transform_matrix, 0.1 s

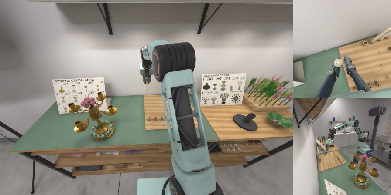R 713 99 253, 41 -2 -91, -3 -100 1, 18. Base. Camera 5 132 676, 76 -3 -64, -4 -100 0
matrix: 0.913 -0.031 0.407 0.713 -0.025 -0.999 -0.021 0.099 0.408 0.009 -0.913 0.253; gripper: 0.018
base: 0.000 0.000 0.000

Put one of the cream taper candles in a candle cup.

matrix: 0.913 0.083 0.400 0.693 0.077 -0.997 0.030 0.145 0.401 0.003 -0.916 0.275; gripper: 0.008
